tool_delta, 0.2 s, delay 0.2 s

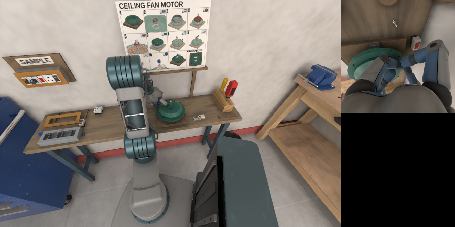R -85 622 668, 23 91 33, 52 -40 75, 0, tips 0 11 143, 20 0 124, 0 29 159, -21 0 124. Base. Head -78 48. Camera 706, 0 74 67, 100 0 0

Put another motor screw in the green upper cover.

R496496511t500503498i500500500m500491497r500500500 B500500500 E500500
